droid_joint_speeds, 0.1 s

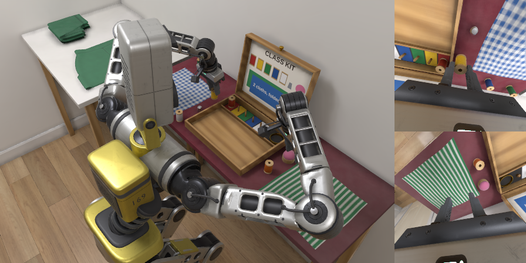R joints 137 65 -107 120 -72 101 -106, 363 -282 162, 19 -7 -98, 36 93 0, 40. L joints 127 41 -119 105 -74 74 -127, 469 177 86, 22 -1 -98, 7 100 0, 27. Torso joints 236. Base. Camera -286 -614 934, 45 55 -70, 75 -66 -3

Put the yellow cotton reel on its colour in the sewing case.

[0.01, -0.01, 0.00, -0.02, 0.01, 0.01, -0.01, 0.64, -0.13, -0.72, 0.17, -0.67, 0.23, 0.06, 0.04, 0.79, -0.007, 0.000, 0.000, 0.00]
